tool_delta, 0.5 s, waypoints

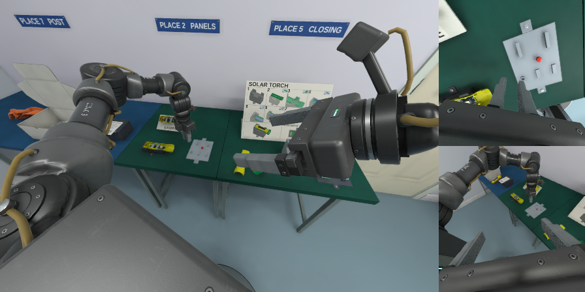R 72 175 193, -63 57 53, 62 -4 78, 110. L -168 544 595, 0 100 0, 74 0 -67, 22. Camera 1424, 0 71 70, 100 0 0

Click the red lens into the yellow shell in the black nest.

R500500500 L552557528500500525501
